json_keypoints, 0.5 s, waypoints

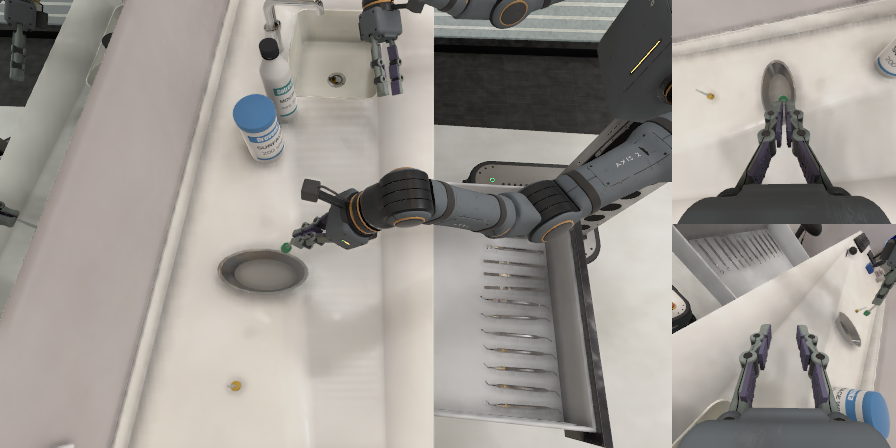R 601 89 990, -22 79 -57, 65 55 52, 34. L 739 442 1010, 70 5 -72, -6 -99 -13, 3. Camera 630 663 1653, 8 -36 -93, -99 -9 -5
{"right": {"points": [627.4, -6.7, 1057.8, 583.2, 73.5, 975.6, 618.4, 103.7, 1004.2]}, "left": {"points": [655.0, 436.6, 1095.5, 737.9, 430.9, 1008.2, 739.3, 453.2, 1011.0]}}

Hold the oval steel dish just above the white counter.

{"right": {"points": [627.6, -7.0, 1058.0, 583.4, 73.2, 975.8, 618.7, 103.4, 1004.4]}, "left": {"points": [673.3, 362.6, 1062.1, 713.6, 348.8, 949.5, 717.6, 368.4, 950.3]}}
